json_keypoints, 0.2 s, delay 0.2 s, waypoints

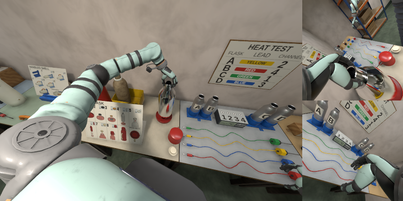R 354 -429 223, 0 0 -100, 99 -12 0, 54, tips 13 6 104, 17 73 105, 3 73 105. L 543 159 348, 0 0 -100, -11 99 0, 35, tips 13 -15 105, 17 -61 105, 3 -63 105. Base. Head 27 47. Camera 81 35 743, 59 31 -75, 45 -89 -2
{"right": {"points": [354.5, -429.3, 342.7, 317.7, -424.5, 222.8, 391.1, -433.1, 222.7], "thumb": [12.7, 5.9, 104.5], "index": [17.4, 72.5, 105.4], "middle": [3.0, 72.6, 105.0]}, "left": {"points": [543.4, 158.6, 468.0, 540.3, 185.8, 348.0, 546.5, 131.3, 348.0], "thumb": [13.0, -15.0, 104.7], "index": [17.4, -61.4, 105.2], "middle": [3.3, -63.5, 105.3]}, "base": [0.0, 0.0, 0.000], "head": [0.466, 0.818]}

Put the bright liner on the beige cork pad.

{"right": {"points": [354.1, -428.5, 342.8, 316.8, -424.6, 222.8, 391.1, -433.4, 222.8], "thumb": [12.8, 5.9, 104.5], "index": [18.3, 72.9, 105.4], "middle": [3.0, 72.0, 105.0]}, "left": {"points": [543.7, 157.9, 459.9, 541.0, 178.1, 340.0, 545.2, 138.2, 339.9], "thumb": [15.1, -45.3, 95.4], "index": [16.7, -41.9, 99.4], "middle": [4.0, -51.1, 101.4]}}
